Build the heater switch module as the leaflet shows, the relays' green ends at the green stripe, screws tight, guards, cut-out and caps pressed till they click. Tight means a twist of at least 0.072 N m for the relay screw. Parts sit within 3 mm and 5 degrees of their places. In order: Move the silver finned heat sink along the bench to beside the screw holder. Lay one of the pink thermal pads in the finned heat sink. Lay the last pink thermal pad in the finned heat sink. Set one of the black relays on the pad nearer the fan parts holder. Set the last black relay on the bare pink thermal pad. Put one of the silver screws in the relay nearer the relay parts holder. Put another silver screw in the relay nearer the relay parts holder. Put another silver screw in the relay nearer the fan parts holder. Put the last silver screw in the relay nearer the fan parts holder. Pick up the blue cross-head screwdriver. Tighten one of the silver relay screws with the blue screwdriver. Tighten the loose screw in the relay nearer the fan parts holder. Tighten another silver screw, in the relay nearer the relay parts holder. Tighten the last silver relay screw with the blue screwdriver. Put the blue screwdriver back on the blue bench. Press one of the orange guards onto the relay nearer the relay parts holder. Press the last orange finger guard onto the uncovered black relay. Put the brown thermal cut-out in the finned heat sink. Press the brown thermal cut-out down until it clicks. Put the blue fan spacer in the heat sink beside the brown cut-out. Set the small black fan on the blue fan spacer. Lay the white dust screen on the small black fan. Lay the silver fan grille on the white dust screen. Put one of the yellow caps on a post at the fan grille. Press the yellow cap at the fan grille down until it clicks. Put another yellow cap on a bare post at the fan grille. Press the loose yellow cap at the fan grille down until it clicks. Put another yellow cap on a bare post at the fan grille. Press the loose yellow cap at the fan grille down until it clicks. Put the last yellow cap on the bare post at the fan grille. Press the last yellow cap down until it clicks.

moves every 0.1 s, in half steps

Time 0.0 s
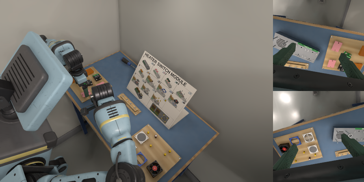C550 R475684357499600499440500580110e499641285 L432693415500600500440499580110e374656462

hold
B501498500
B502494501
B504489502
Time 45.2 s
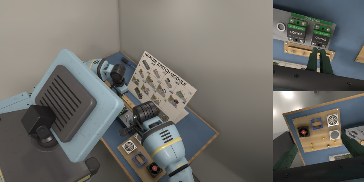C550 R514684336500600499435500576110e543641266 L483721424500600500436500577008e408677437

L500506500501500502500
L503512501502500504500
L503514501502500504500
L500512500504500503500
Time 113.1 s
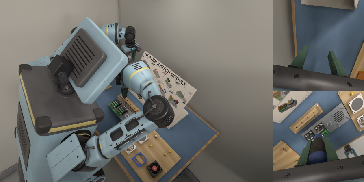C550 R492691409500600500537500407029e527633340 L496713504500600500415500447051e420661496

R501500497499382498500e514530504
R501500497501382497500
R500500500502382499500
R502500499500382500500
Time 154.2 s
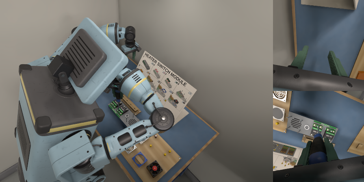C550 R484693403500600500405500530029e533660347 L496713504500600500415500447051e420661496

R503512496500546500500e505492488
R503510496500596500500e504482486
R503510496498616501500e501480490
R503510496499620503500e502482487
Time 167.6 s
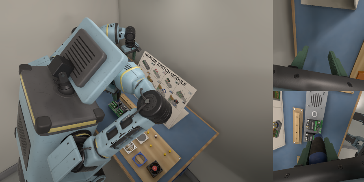C550 R482692403500600500454500411029e522624338 L496713504500600500415500447051e420661496

R497492495500406500500e516524500
R498498492500386500500
R500500491500382500500
R502500492502382499500
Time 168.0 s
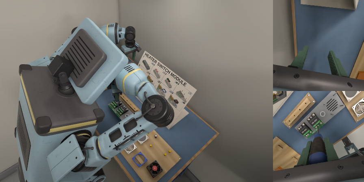C550 R482691401500600500531500405029e526631338 L496713504500600500415500447051e420662496

R503500494501382497500
R503500494499382498500
R504500495499382498500e515534503
R508500498500382500500
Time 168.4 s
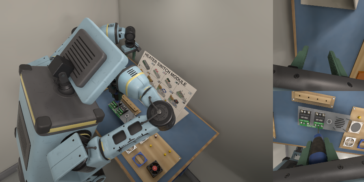C550 R483691400500600500593500464029e530639339 L496713504500600500415500447051e420662496

R508500498500382500500
R507500501500382500500
R506500503499380498500e510532506
R506500503501380497500
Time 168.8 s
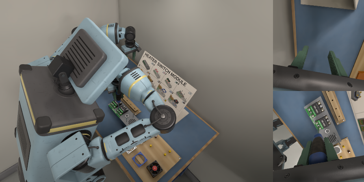C550 R485691400500600500587500550029e533647341 L496713504500600500415500447051e420662496

R505500504502380499500
R504500507500382500500
R504500507499382498500e501524513
R502500508501382497500e497520515
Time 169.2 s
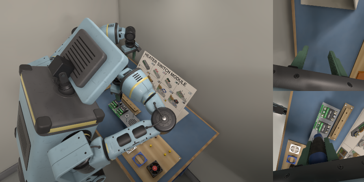C550 R486691401500600500515500599029e533654343 L496713504500600500415500447051e420662496

R500500509501382497500e499524514
R498502508499382498500e499524514
R497506506499382498500
R494504506500380500500
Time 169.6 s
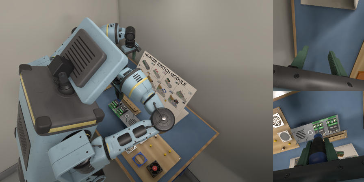C550 R486692403500600500433500574029e533659346 L496713504500600500415500447051e420661496

R494508506500388500500
R495514503499430498500e500512504
R498516501499484498500e503494494
R504510498500546500500e503484489
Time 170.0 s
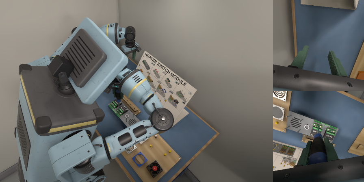C550 R485694403500600500405500531029e533662348 L496713504500600500415500447051e420661496

R505506497501594502500e506484483
R506506494501616502500
R503506494501620502500
R502506492501620502500
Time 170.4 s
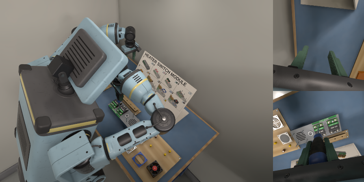C550 R486694402500600500454500589029e533658345 L496713504500600500415500447051e420661496

R500506491501620502500e502474483
R498506492499622503500
R496506493499620503500
R494506494499620503500
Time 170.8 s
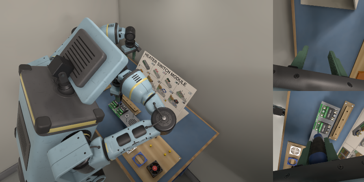C550 R486694401500600500540500592029e533652342 L496713504500600500415500447051e420661496

R493506495499622503500e498472488
R493506495501622502500e496470489
R491506496501620502500e493470492
R490506499499620503500e493472495
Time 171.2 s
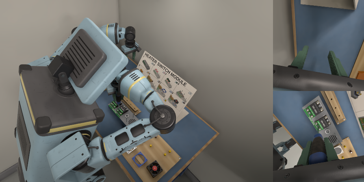C550 R484694400501600500597499525029e532645340 L496713504500600500415500447051e420661496

R491506500500620504500e489470497
R490506503500620504500e487468498
R491506505501620502500e486466499
R492506507501620502500e486468499
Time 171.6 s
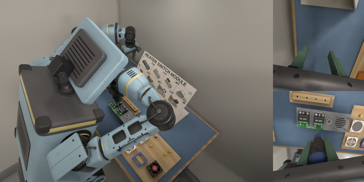C550 R483694400501600500580499440029e529637340 L496713504500600500415500447051e420661496

R495506507502620504500e485468497
R498506508502622504500e482464496
R500506509501622502500
R500506509501620502500
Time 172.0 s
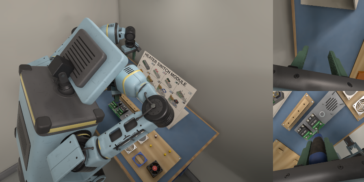C550 R482694402500600500504500400029e525630339 L496713504500600500415500447051e420662496

R502508508501612502500
R503508505501574502500
hold
hold
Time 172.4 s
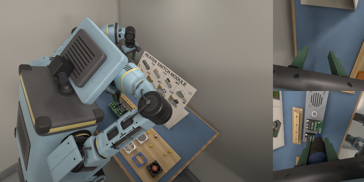C550 R482694403500600500454500411029e523625339 L496713504500600500415500447051e420662496

hold
R500492500
R500480500500496500500
R498478496500454500500
R496488493499408498500
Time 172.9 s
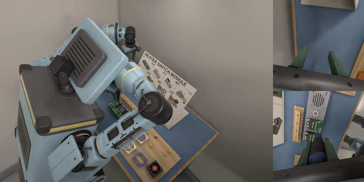C550 R482692403500600500458500409029e523626338 L497713504500600500415500447051e420661496

R498500492500386500500e520532503
R501502493500382500500
R502502492502384499500
R503504494501384497500
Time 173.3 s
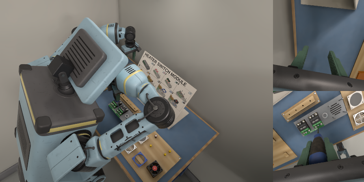C550 R482691401500600500541500409029e528634339 L496713504500600500415500447051e420661496

R506506494499382498500
R504508495499390498500
R503514496500432500500
R502516499500480500500
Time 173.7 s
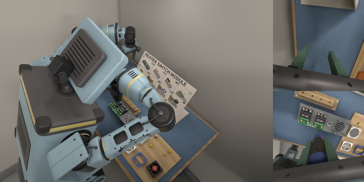C550 R483693400500600500594500467029e531642340 L496713504500600500415500447051e420661496

R498512501500524500500
R496508502500552500500e493482499
R495506503501566502500e492478498
R497506504499566503500
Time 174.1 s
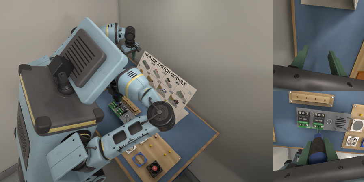C550 R483694400500600500582500443029e530639339 L496713504500600500415500447051e420661496

R497506504499544503500
R498506501
hold
hold
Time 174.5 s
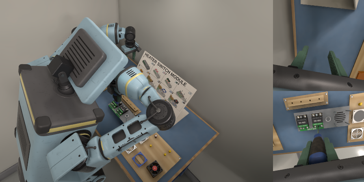C550 R482694400500600500571500430029e529638340 L496713504500600500415500447051e420661496

R500504500500492500500
R502502499500480500500
R502490499500484500500
R500478500500488500500
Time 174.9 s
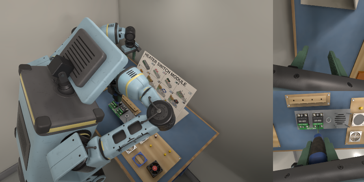C550 R483694400500600500577500437029e530639340 L496713504500600500415500447051e420661496

R502474508496456502500
R503482514493416504500
R500488516494398501500
R492488518497396499500
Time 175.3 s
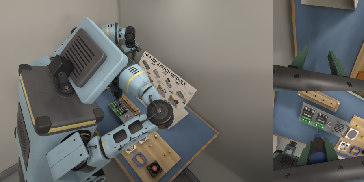C550 R483689402499600496599500484029e530642344 L496713504500600500415500447051e420661496

R486488519500394500500e491514530
R482490521502396499500
R481494524501396497500
R481498524499396498500e483496528
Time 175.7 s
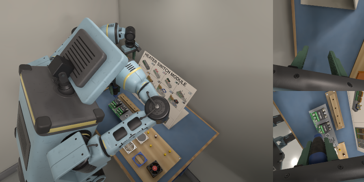C550 R479687407503600497581500559029e527645351 L496713504500600500415500447051e420661496

R481500524500394500500e485494522
R481498524500394500500e488510525
R484500520500394500500e488504520
R487500518502394499500e491494509
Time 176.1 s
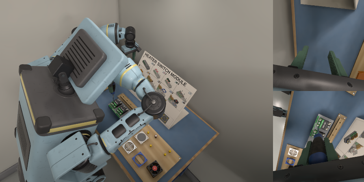C550 R476687412504600499524500597029e524645356 L496713504500600500415500447051e420662496

R490498515502396499500e493506513
R493500508499404498500e500520512
R497500504499440498500
R498500501500478500500
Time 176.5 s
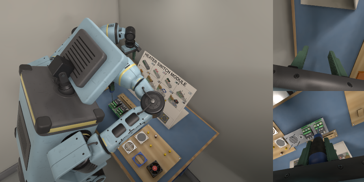C550 R474687414504600502451500587029e523647358 L496713504500600500415500447051e420662496

hold
R500500500
hold
R502508499500504500500
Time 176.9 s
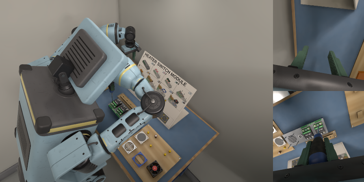C550 R474687414503600502450500587029e523648358 L496713504500600500415500447051e420662496

R502516499500506500500
R502520499500508500500
R502518499500508500500
R502518499500506500500
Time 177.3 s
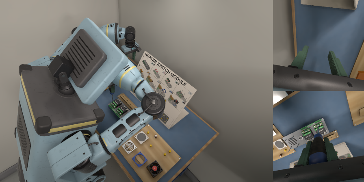C550 R474691414504600502455500589029e524649358 L496713504500600500415500447051e420662496

R500518500500510500500
R500512500500546500500
R501504497498586501500
R501502497499604503500e495478496
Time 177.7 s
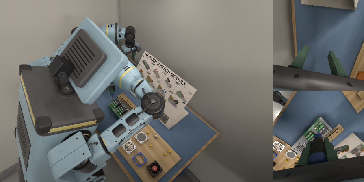C550 R474693414504600500498500600029e524649358 L496713504500600500415500447051e420662496

R498504496501606502500
R498504496500608500500
R498504496498606501500e493472495
R498504496499608503500
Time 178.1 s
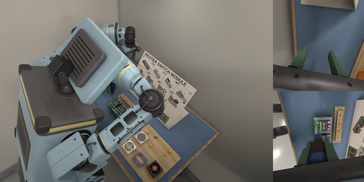C550 R474693413503600498570500571029e523643357 L496713504500600500415500447051e420661496

R496504497498608501500
R497504499498608501500
R497504499498608501500e491472491
R497504499499608503500
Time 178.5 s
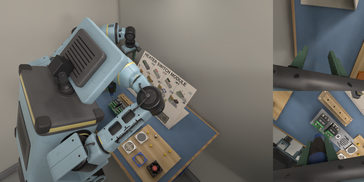C550 R473693413500600497600500496029e521637355 L496713504500600500415500447051e420661496

R497504499498608501500
R496504500498606501500
R498504501498608501500e485464490
R498504501498608501500
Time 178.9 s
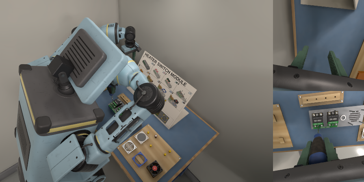C550 R473693414497600498566500425029e518630353 L496713504500600500415500447051e420661496

R498504501498606501500
R498504501500608500500
R501504502500608500500
R501504502498606501500e469458490
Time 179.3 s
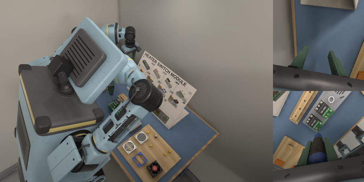C550 R473693414496600501491501400029e514623350 L496713504500600500415500447051e420661496

R503504501498600501500
R500504500499562498500
R500504500499524498500
hold
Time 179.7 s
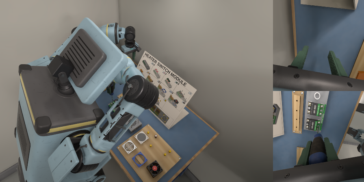C550 R473693415496600502454500411029e510617348 L496713504500600500415500447051e420661496

hold
R500492500
R500480500500490500500
R498482501500448500500
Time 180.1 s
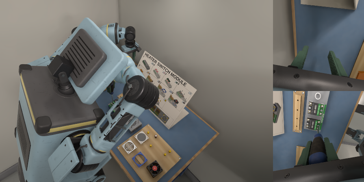C550 R473691415496600502461500408029e510616348 L496713504500600500415500447051e420661496

R497492499499404498500
R499498498499386498500
R501500497500382500500
R500500496500382500500
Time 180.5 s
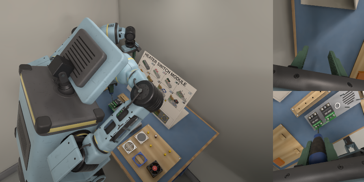C550 R473690414496600498544500410029e516625351 L496713504500600500415500447051e420661496

R500500496500380500500
R499500498500382500500
R502500499500380500500e511530512
R502500499502382499500
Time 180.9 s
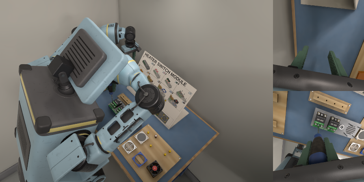C550 R473690414498600496595500468029e519633354 L496713504500600500415500447051e420661496

R502500499502384499500
R502500499499382498500
R503498501499380498500
R504498503500382500500
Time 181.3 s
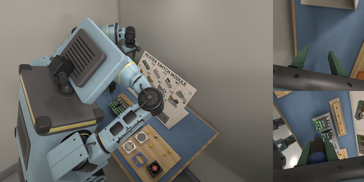C550 R474690414502600497578500562029e521641357 L496713504500600500415500447051e420661496

R503500501500380500500
R503500501501382497500e506524506
R501500502501382497500
R499500503500382500500
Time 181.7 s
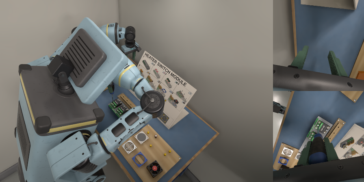C550 R474690414504600500501500600029e523647358 L496713504500600500415500447051e420661496

R500502504500382500500
R500502504499382498500
R497504504499380498500
R497506504499380498500e505524502
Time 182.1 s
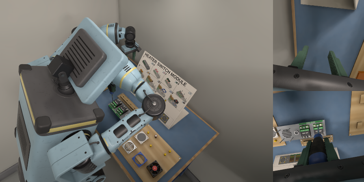C550 R474691415503600503430500572029e524654359 L496713504500600500415500447051e420661496

R499506503502388499500
R500504500502432499500
R499502498500476500500
hold
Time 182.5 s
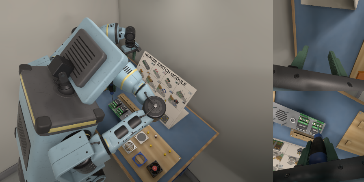C550 R474692415501600504403500526029e525657359 L496713504500600500415500447051e420661496

hold
Re499490498
R502500499
R502508499e503494494
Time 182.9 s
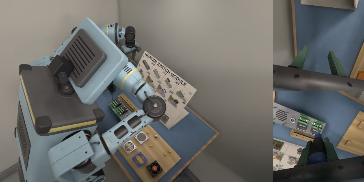C550 R474692415501600504403500526029e525656359 L496713504500600500415500447051e420661496

R502516499500508500500
R502510499500550500500
R502504499500594500500
R501506497499614503500
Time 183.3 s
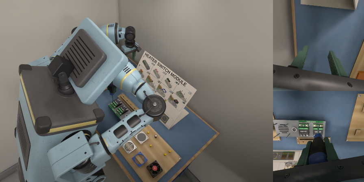C550 R474693414503600503425500567029e525654358 L496713504500600500415500447051e420661496

R501506497499620503500e496474497
R501506497499620503500
R500506496499618503500
R498506496500620500500
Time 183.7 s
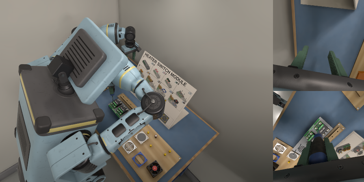C550 R475693414504600500505499600029e524648357 L496713504500600500415500447051e420661496

R498506496498622501500e492474498
R496506497499620503500
R496506497501620502500
R496506497499620503500e490470494
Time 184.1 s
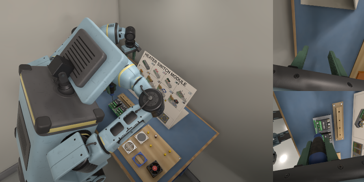C550 R474693413503600497581499558029e522642357 L496713504500600500415500447051e420661496

R497506499499620503500
R496506500499620503500
R496506500499620503500
R496506502499620503500e488466491
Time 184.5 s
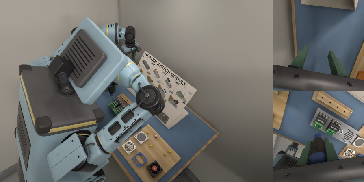C550 R473693413499600497596500473029e520636355 L496713504500600500415500447051e420662496

R496506502499618503500
R496506502500620500500
R497508504500620500500
R499508503501620502500
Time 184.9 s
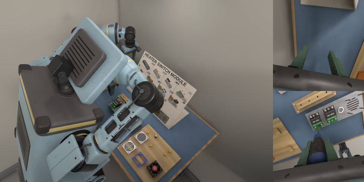C550 R473693414497600499540500408029e517628352 L496713504500600500415500447051e420661496

R499508503501620502500e474458487
R500508504501620502500e468454488
R502508504498612501500e466458491
R501508502500572500500e477474496
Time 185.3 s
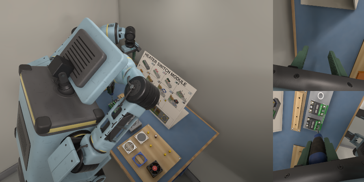C550 R473693415496600502459500409029e511618349 L496713504500600500415500447051e420661496

hold
R500508500500504500500
hold
R500504500
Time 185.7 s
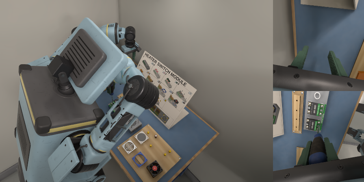C550 R473693415496600502454500411029e510617349 L496713504500600500415500447051e420661496

R500492500
R500480500500492500500
R500482500500450500500
R499492498500406500500
